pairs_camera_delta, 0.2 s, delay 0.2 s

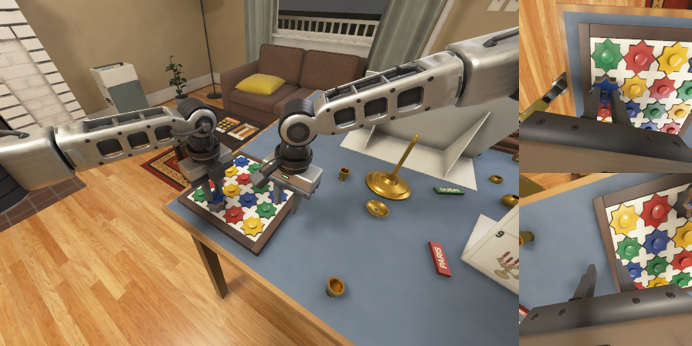R 62 72 462, 0 74 67, -81 -40 44, 34. L -117 51 512, 0 74 67, 71 -47 52, 20. Base. Camera 447, 0 -74 -67

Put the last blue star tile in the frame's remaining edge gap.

R: position x=+0 y=+0 z=+0 | L: position x=+0 y=+5 z=+4 grip=-20 | base forward=+0 left=+0 turn_left=+0.0
